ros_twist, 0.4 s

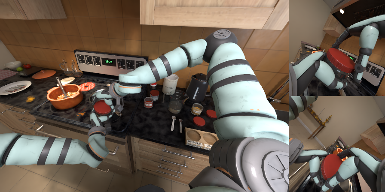R 467 -62 247, 22 13 -97, 70 67 25, 81, tips 13 -11 103, 18 88 104, 3 90 105. L 486 -71 206, 61 -77 -20, -79 -56 -24, 52, tips 12 -7 103, 16 -72 103, 4 -71 107. Base. Camera 87 -45 578, 67 -41 -62, -51 -86 2

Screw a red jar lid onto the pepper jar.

right_twist: {linear: {x: 0.000, y: 0.000, z: 0.000}, angular: {x: 0.00, y: 0.00, z: 0.00}}
right_gripper: {position: 0.070}
right_thumb: {thumb_x: 0.000, thumb_y: 0.027, thumb_z: 0.003}
right_index: {index_x: 0.000, index_y: -0.034, index_z: 0.004}
right_middle: {middle_x: 0.002, middle_y: -0.020, middle_z: 0.000}
left_twist: {linear: {x: 0.000, y: 0.000, z: 0.000}, angular: {x: 0.00, y: 0.00, z: 0.00}}
left_gripper: {position: 0.037}
left_thumb: {thumb_x: 0.000, thumb_y: 0.000, thumb_z: 0.000}
left_index: {index_x: 0.000, index_y: 0.000, index_z: 0.000}
left_middle: {middle_x: 0.000, middle_y: 0.000, middle_z: 0.000}
cmd_vel: {linear: {x: 0.000, y: 0.000}, angular: {z: 0.000}}
